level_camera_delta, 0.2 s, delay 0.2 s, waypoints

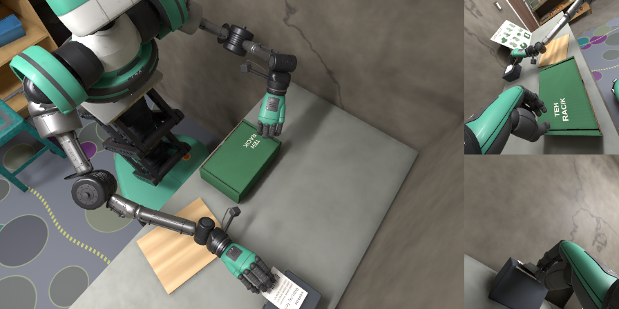R 107 861 85, 68 47 -57, 36 -88 -30, 0, tips 15 41 124, 21 52 126, 4 53 125, -12 50 122, -28 48 109. L 110 816 538, 1 100 4, 23 -4 97, 16, tips 15 -31 124, 21 -62 125, 4 -62 125, -12 -63 122, -27 -65 109. Base. Camera 1755, 1 88 48, 100 -1 0

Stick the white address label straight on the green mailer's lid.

R469446532500500500500t501511496i499493497m500497498r500499500l500500500 L500500500500500500499t500500500i500499500m500501500r500499500l500499500 B500500500
